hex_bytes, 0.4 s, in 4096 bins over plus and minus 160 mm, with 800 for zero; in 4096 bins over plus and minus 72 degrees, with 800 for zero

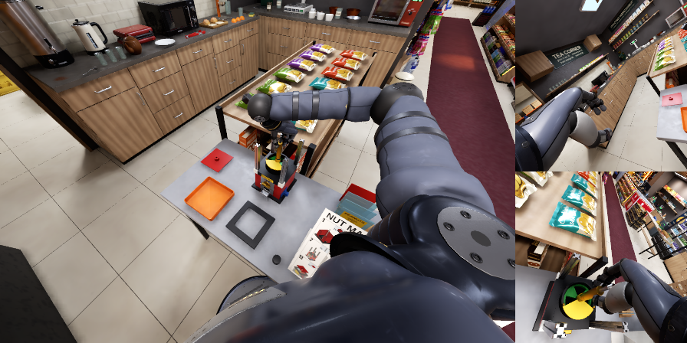R 86 455 492, 0 100 0, 83 0 56, 14, tips 14 32 125, 24 60 126, 6 61 126, -10 43 56, -22 42 50. L -514 263 125, -1 82 57, 2 57 -82, 35, tips 15 -22 124, 24 -71 125, 7 -71 125, -10 -40 66, -22 -39 59. Base. Head -27 52. Camera 737, 0 79 61, 100 0 0

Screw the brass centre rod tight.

80080E7FF8007FD73AB4980178B80580886E8028008688008027EA8367FD7F781E800800800800800800A48800800800800800800800800800800800800800800800800800800800800
